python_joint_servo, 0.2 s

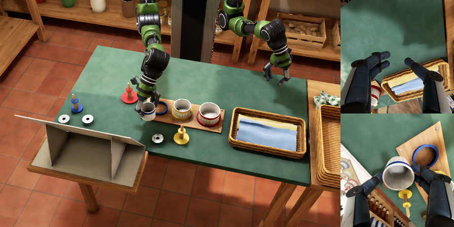R joints -21 22 87 -28 -80 -137, 623 -67 99, 0 0 -100, -91 42 0, 54, tips 0 -35 145, 12 36 146, -12 37 146. L joints 34 -11 132 -16 -84 -158, 347 440 127, 0 0 -100, 50 86 0, 31, tips 0 25 145, 12 -23 146, -12 -23 147. Torso joints 690. Base. Camera 1524 223 1187, -63 -13 -76, -22 97 1
right.servo_j([-0.367, 0.380, 1.522, -0.489, -1.394, -2.383])
right.gripper.move(0.054)
right.move_thumb(0.000, -0.035, 0.145)
right.move_index(0.012, 0.036, 0.146)
right.move_middle(-0.012, 0.037, 0.146)
left.servo_j([0.602, -0.194, 2.308, -0.279, -1.464, -2.764])
left.gripper.move(0.031)
left.move_thumb(0.000, 0.025, 0.145)
left.move_index(0.012, -0.023, 0.146)
left.move_middle(-0.012, -0.023, 0.147)
torso.move(0.690)
base.move(0.000, 0.000, 0.000)

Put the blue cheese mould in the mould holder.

right.servo_j([-0.407, 0.305, 1.640, -0.478, -1.429, -2.413])
right.gripper.move(0.039)
right.move_thumb(0.000, -0.022, 0.142)
right.move_index(0.012, 0.025, 0.145)
right.move_middle(-0.012, 0.025, 0.144)
left.move_index(0.012, -0.024, 0.147)
left.move_middle(-0.012, -0.024, 0.146)
